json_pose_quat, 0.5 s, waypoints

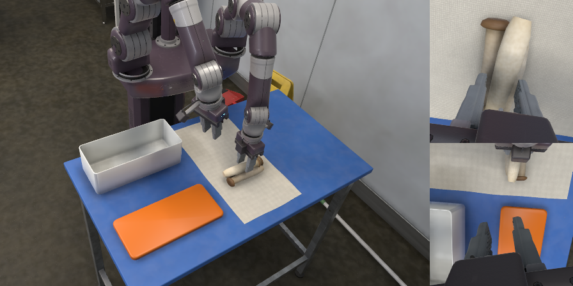R 401 -88 256, -8 22 -97, 96 29 -1, 30. L 416 61 57, 0 0 -100, -100 -4 0, 38. Base. Camera 1087 -595 1016, -58 44 -69, 52 85 11
{"right": {"position": [0.401, -0.088, 0.256], "rotation": [0.097, -0.593, -0.797, -0.065], "gripper": 0.030}, "left": {"position": [0.416, 0.061, 0.057], "rotation": [0.001, -0.720, 0.694, 0.002], "gripper": 0.038}, "base": [0.000, 0.000, 0.000]}

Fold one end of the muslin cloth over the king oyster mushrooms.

{"right": {"position": [0.482, -0.056, 0.166], "rotation": [0.051, -0.643, -0.764, -0.030]}, "left": {"position": [0.450, 0.086, 0.085], "gripper": 0.032}}
